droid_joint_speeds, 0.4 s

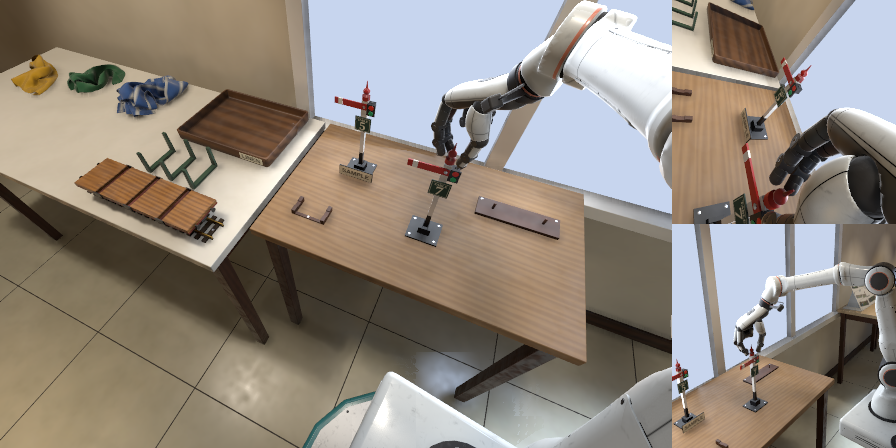R joints -17 8 96 10 59 -68, 590 255 287, 0 -5 -100, 55 83 -4, 30, tips 21 41 177, 34 93 178, 9 92 178, -14 57 89, -31 56 80. Torso joints 480. Base. Camera 5 196 738, 52 31 -80, 52 -85 0

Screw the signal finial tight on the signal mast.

[-0.04, 0.52, -0.77, -0.50, 1.20, -1.43, 0.78, 0.000, 0.000, 0.000, 0.000, -0.003, 0.000, 0.000, 0.000, 0.000, 0.000, 0.000, 0.007, 0.002, 0.000, 0.009, 0.000, 0.000, 0.000, 0.000]
